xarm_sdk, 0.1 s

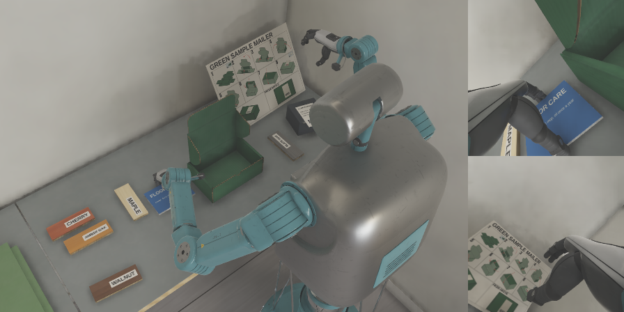R 523 -337 1180, 50 0 -87, 87 0 50, 72, tips 15 4 124, 21 90 125, 4 90 126. L 558 262 834, 1 1 -100, -100 1 -1, 96, tips 15 13 123, 21 -102 125, 4 -104 125. Base. Camera -362 713 2181, 51 -41 -75, -62 -79 1
right.set_servo_cartesian([523.4, -337.2, 1179.8, 150.2, -0.1, 89.8])
right.set_gripper_position(633)
right.move_thumb(15.0, 3.6, 124.5)
right.move_index(20.8, 90.2, 125.2)
right.move_middle(3.9, 90.1, 125.8)
left.set_servo_cartesian([558.0, 261.7, 833.9, -179.6, 0.3, -90.7])
left.set_gripper_position(850)
left.move_thumb(15.3, 12.5, 122.8)
left.move_index(20.6, -102.4, 125.2)
left.move_middle(4.0, -104.1, 125.3)
base.move(0.0, 0.0, 0.0)

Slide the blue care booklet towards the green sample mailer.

right.set_servo_cartesian([523.7, -337.2, 1179.6, 150.3, 0.0, 89.8])
right.move_thumb(14.8, 3.6, 124.5)
right.move_index(20.7, 90.4, 125.2)
right.move_middle(3.9, 89.9, 125.8)
left.set_servo_cartesian([512.3, 261.9, 831.9, -180.2, 0.2, -90.7])
left.set_gripper_position(762)
left.move_thumb(15.3, 5.5, 124.8)
left.move_index(20.6, -95.4, 127.2)
left.move_middle(4.3, -102.2, 126.0)
base.move(0.0, -0.2, 0.0)
